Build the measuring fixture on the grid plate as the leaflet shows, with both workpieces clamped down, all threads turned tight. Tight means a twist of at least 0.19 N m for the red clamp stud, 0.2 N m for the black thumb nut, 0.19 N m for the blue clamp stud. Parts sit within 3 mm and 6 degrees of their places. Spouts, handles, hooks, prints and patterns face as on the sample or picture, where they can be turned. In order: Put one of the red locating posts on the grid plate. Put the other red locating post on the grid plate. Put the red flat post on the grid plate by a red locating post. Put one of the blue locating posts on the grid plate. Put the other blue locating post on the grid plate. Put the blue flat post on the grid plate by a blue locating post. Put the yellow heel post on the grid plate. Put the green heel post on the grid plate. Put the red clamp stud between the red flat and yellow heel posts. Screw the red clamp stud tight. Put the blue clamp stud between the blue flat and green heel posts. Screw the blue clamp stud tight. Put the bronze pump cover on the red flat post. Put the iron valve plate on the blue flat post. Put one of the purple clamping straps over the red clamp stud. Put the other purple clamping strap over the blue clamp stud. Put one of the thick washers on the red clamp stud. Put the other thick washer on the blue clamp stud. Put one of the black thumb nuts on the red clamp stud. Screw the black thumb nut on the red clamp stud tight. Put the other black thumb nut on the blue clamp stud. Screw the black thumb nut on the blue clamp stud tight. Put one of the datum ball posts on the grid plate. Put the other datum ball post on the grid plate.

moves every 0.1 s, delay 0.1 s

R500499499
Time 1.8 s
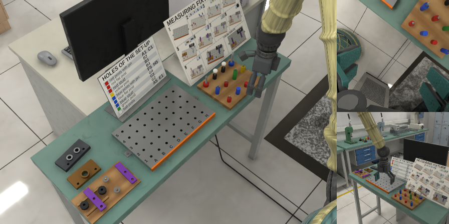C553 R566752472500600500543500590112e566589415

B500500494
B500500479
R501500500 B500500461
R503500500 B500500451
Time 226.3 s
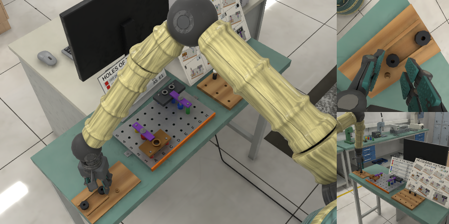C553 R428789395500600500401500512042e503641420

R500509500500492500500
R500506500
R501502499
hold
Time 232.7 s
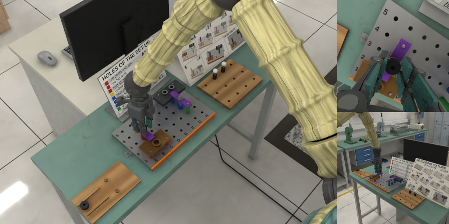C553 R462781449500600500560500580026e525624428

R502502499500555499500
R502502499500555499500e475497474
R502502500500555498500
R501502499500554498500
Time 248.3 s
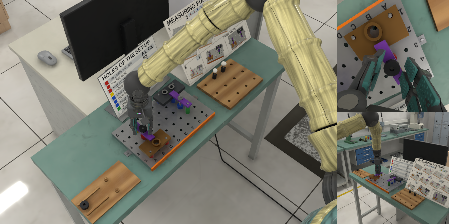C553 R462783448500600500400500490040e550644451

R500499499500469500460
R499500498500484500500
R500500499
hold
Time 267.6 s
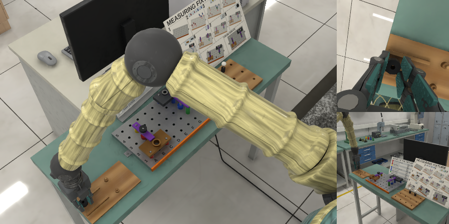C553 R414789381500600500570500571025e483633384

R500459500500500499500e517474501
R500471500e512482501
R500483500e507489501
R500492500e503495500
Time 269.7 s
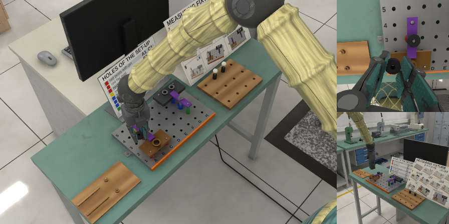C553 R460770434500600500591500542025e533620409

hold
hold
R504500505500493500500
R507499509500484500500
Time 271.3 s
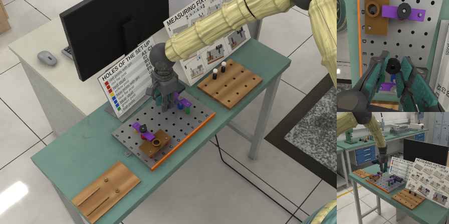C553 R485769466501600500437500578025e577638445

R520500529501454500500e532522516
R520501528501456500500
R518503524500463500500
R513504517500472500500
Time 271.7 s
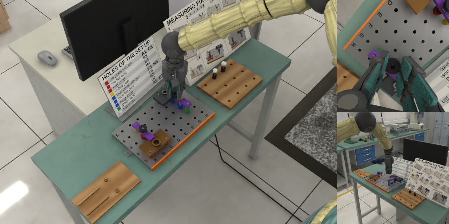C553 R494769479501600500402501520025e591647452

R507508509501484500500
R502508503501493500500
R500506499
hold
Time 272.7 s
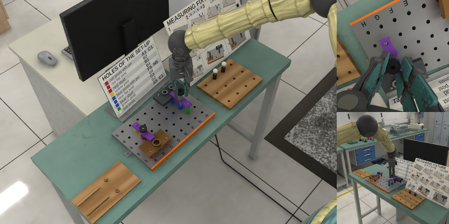C553 R498773484501600501400501492024e595651454

R499506499
R500506499
R500507499e500507502
R500508499500503500500
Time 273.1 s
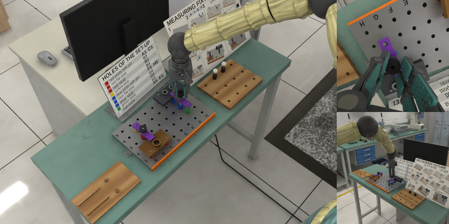C553 R498775484501600500400501492025e594652454

R500504500499521500500
R500501499500541500500
R499501499500551500500e488487494
R499501499500552500500
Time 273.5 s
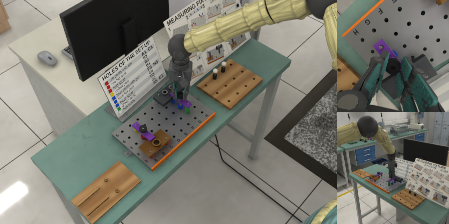C553 R498777484501600500403501524025e591651453

R500501499500553500500e486486493
R500501499500555500500
R500501499500556499500e482486491
R500501499500555499500
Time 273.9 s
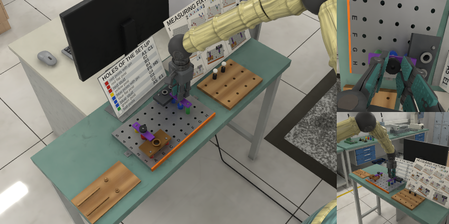C553 R498777484500600500450500587024e585645450

R500501499500554500500
R500501499500555500500
R500501499500555499500e476485486
R500501499500554499500
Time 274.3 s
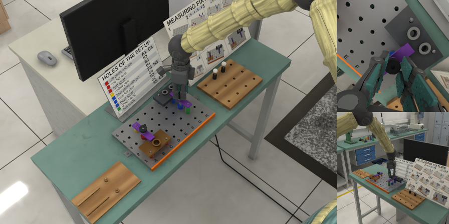C553 R498777484500600501531499595024e576638445

R500502499500554500500
R500502499500555500500
R500502499500554499500e472491483
R500502499500555499500
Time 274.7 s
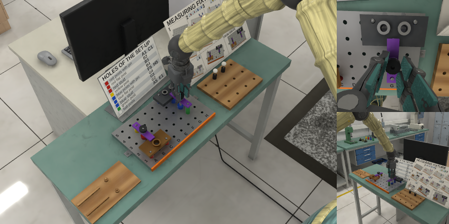C553 R498777484501600501591499541024e565632438

R500502499500555500500
R500502499500555499500
R500503499500554499500e471497481
R501503499500555499500
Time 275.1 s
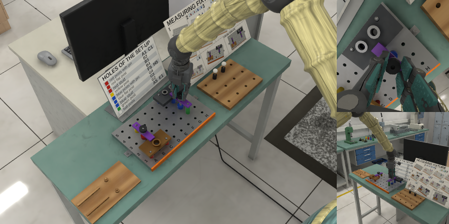C553 R498777484501600501591499459024e552628429

R501503499500556500500
R501503499500554499500
R501503499500548499500e474503482
R502503500500540499500
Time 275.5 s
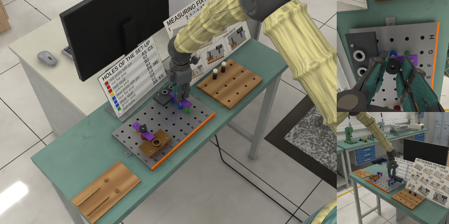C553 R497777484501600500532500405024e541627421

R502503500500524499500
R501503499
R502503500500501499500
R502503500
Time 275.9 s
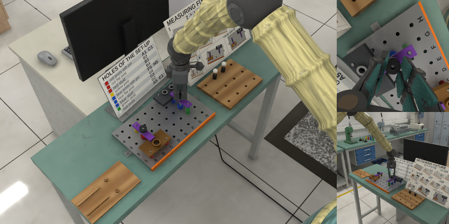C553 R497777484501600500493500400024e535628417

R502503500500500499515
hold
hold
hold
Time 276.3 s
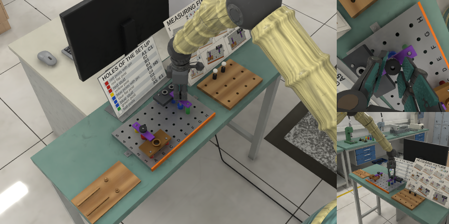C553 R498778484501600500493500400038e535628417

R499499499500498500500
R498499498500479500500
R497499499500456501500
R498500500499445501500e531499524
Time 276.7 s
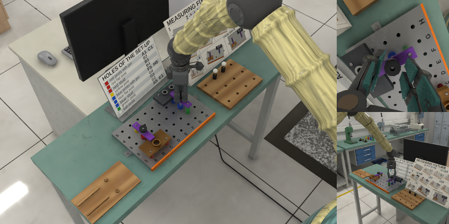C553 R498778484501600500506500400040e536628418

R500500500499443500500
R499500500500442500500
R499500499500441501500e532505522
R499499499500441501500
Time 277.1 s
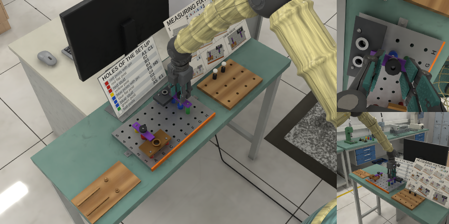C553 R497778484501600500579499439040e548628427

R500499500500442500500e532508522
R500500500500443500500
R501501500500442500500
R500500499500442501500
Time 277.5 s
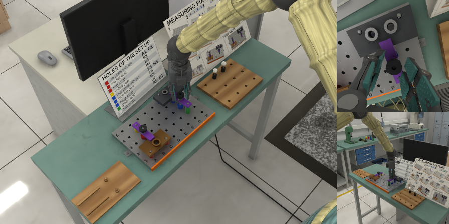C553 R497778484501600500597499524040e562632437

R499499498500442501500e530515518
R499499499500443500500
R500500500500443500500
R500500499500443500500e525518515
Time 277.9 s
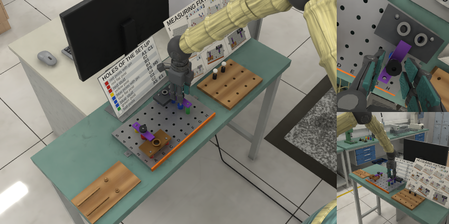C553 R497778484501600500542499591040e574638444

R500500499500445501500
R500500499500445501500
R500500500500445500500e518517510
R499500499500446500500
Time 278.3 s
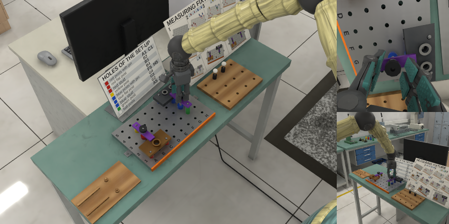C553 R497778484500600500459500591040e584645450

R499501499500447501500e519520510
R499500500501450501500e518519509
R501500500501457500500
R500499500500469500460
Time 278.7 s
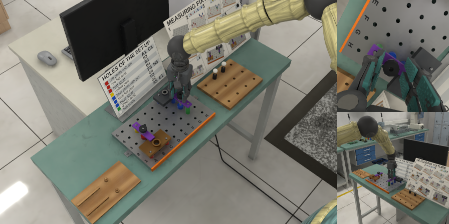C553 R497779484500600500406500534040e592654454

R499500499500485500500e505506502
hold
hold
hold
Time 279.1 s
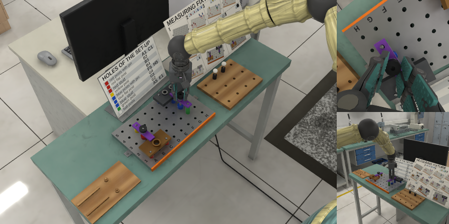C553 R498779484501600500400501505025e594656455

hold
R498500499500510501500e491489496
R498500499500531501500
R497500499500548500500
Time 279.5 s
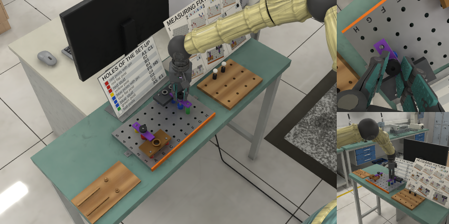C553 R498779484501600500401501511025e593654454

R498500499500554500500
R498500498500556500500
R498500498499557500500
R498500498499557500500
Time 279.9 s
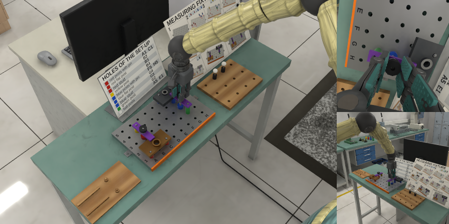C553 R498779484501600500436500577024e585646450

R498500498500558500500e477483487
R498500498500559500500
R498500498499559500500
R498501498499559500500
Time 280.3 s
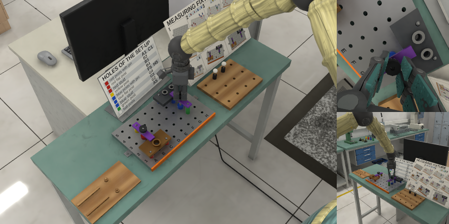C553 R498778484500600501517499599024e575638445

R498501498499559500500e473488484
R498501498499560500500
R499501498499560500500
R499501498499560500500e470492481
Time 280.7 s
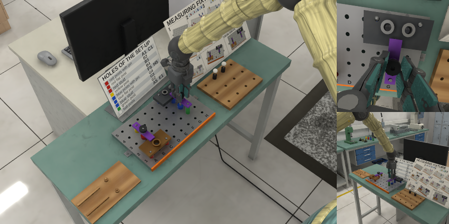C553 R498778484500600501587499550024e563632437

R499501498500560499500
R499501499500560499500e469496480
R499502499500560500500
R499502499500560500500
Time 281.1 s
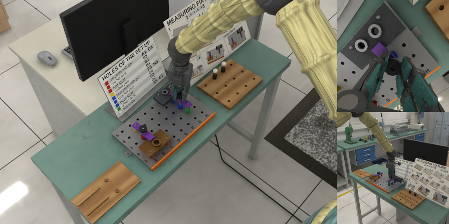C553 R498778484501600500593500464024e550629429

R499502499500559499500
R499502499500558499500
R500502499500551500500e476503482
R500502499500541500500
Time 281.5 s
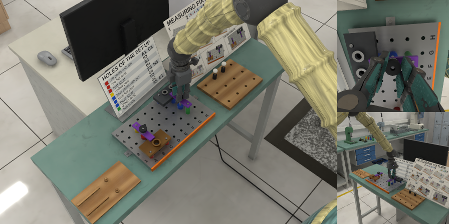C553 R497778484501600500532500405024e537628419

R499502499500524499500
hold
hold
R500502499499501500515
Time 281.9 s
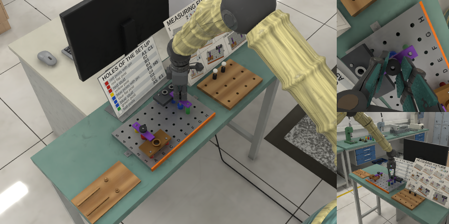C553 R497778484501600501494501400024e531629415

hold
hold
hold
R501498500500496500500
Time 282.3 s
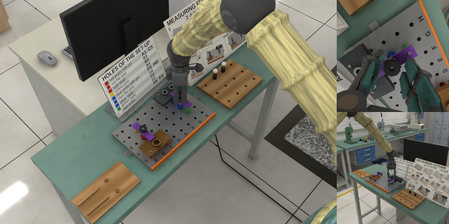C553 R497779484501600500494500400040e531629415

R501499500500476501500
R500500501500454501500
R500500501500444500500e529497522
R499499500500442500500
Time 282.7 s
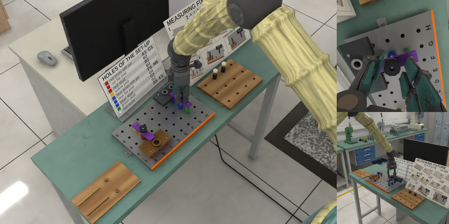C553 R497779484501600500530500404040e537629419

R498499499500442501500
R499499498500442501500
R499499499500442500500
R500500500500442500500e531508522
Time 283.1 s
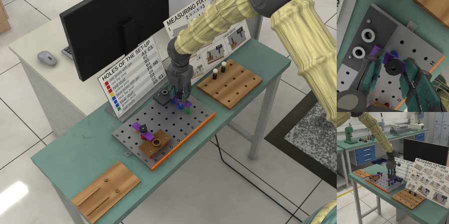C553 R497779484501600500593500463040e550629428

R500500499500442500500
R500499500500443501500
R500499499500442500500
R500500499500443500500e530515519
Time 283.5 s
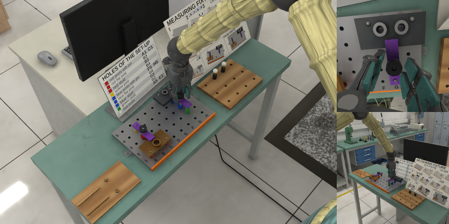C553 R497779484501600500587499549040e563632437

R499499499500442500500
R500499500500442501500
R500500499500444501500
R500500499500445500500e524519515
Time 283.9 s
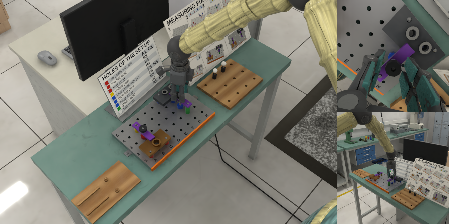C553 R497779484500600500517500599040e575638445

R499499499500444500500
R500500500500445500500
R500500500500447501500
R499500499500447501500e517517509
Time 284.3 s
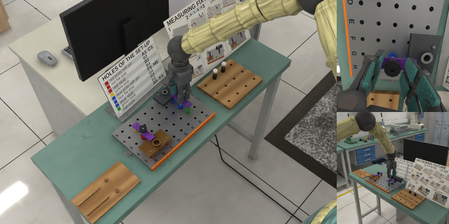C553 R497779484501600500437501578040e585646450

R500500499501451500500
R500500500501458500460
R500500499500472500500e508510505
R499499499500489500500
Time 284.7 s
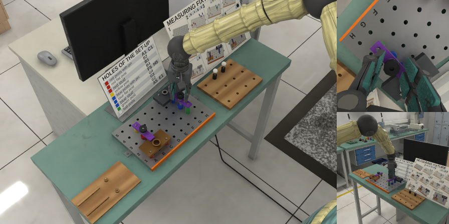C553 R497779484501600500401501515040e590652453

R499499500500498501500
hold
R498500498500515500500e487486493
R498500498500537500500
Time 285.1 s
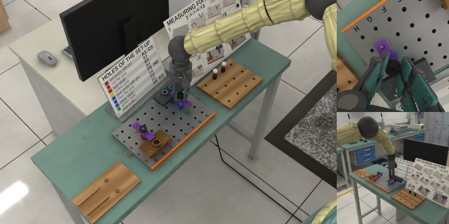C553 R498779484501600500400501505024e592653454

R498500498500552500500
R498500498500557500500
R498500498499557500500
R498500498499557500500
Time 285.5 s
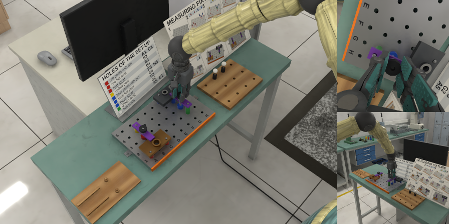C553 R498779484501600500426500567024e583644449

R498500498500560500500
R498500498500560500500
R498500498499560500500e474485484
R499500498499559500500
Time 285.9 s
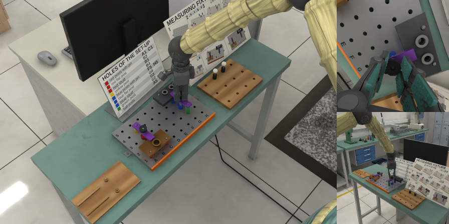C553 R498779484500600501503499600024e572636443

R499501498499559500500
R499501498499560499500e470490481
R499501498499560499500
R499501498499561500500
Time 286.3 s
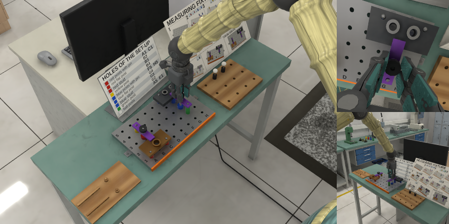C553 R498779484500600501579499561024e560631435

R499501498500560499500
R499501498500560499500e468497479
R499501498500560499500
R500502499500560499500
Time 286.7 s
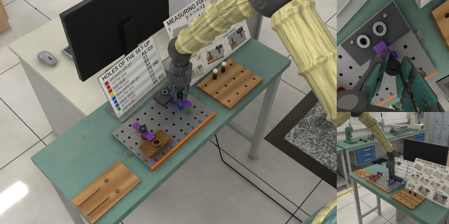C553 R497779484500600500597500477024e547628426

R500502499500560499500
R500502498500560499500
R500502499500556499500
R501502499500547499500e477507483
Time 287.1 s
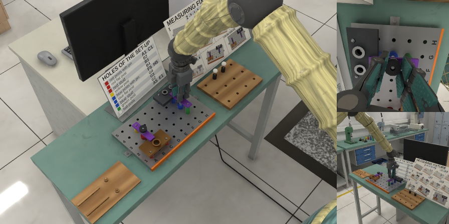C553 R497778484500600500543500410024e534628417

R501502499500534499500
R500502499499517499500
hold
R501502499
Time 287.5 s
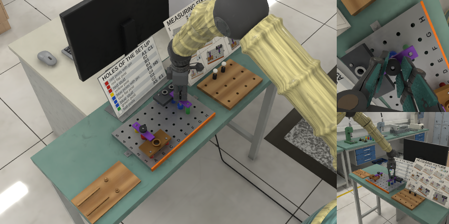C553 R497778484500600500495500400024e527630412

R500502499
R500502499500501500515
hold
hold
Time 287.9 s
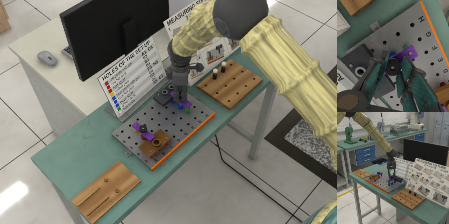C553 R497779484500600501494501400031e527630411

hold
R500499500500489500500
R501499500500466500500
R500499500500449500500
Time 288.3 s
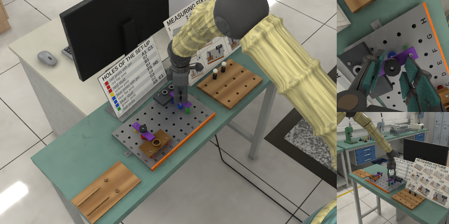C553 R497779484501600500508500400040e528630412

R499499500500442500500
R499499500500442500500
R499499500500442500500
R499499499499443500500
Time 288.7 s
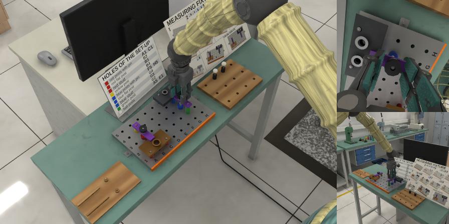C553 R497779484501600501581500442040e539628421

R500499499499442500500e533503524
R500499500500441501500
R500500500500441501500
R500500499500442500500
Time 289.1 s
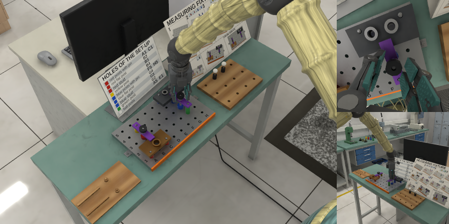C553 R497779484500600500596500527040e553629430

R499499499500442500500
R499499499500442501500e532512521
R500500499500442501500
R501500500500443500500
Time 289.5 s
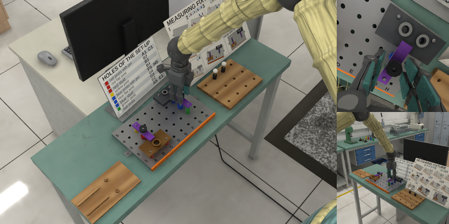C553 R497779484500600500540500592040e566633439

R500499500500442500500e528517517
R499499499500443501500
R500500499500445501500
R500500499500445500500
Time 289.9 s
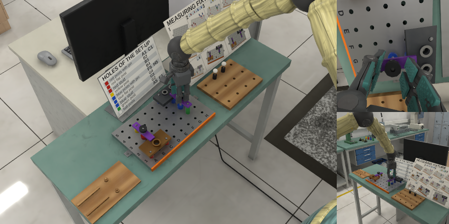C553 R497779484500600500455500589040e578640446

R499500499500445500500e520518512
R499499500500448501500
R500500500500455501500
R500500500501465501460
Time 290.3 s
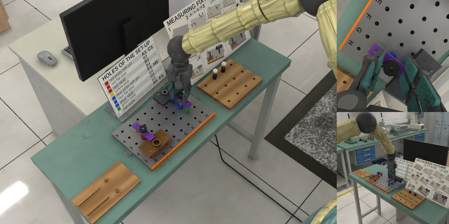C553 R497779484501600499404501529040e586648451

R499499499501482500500
R499499499500495500500
hold
R498499499500507500500
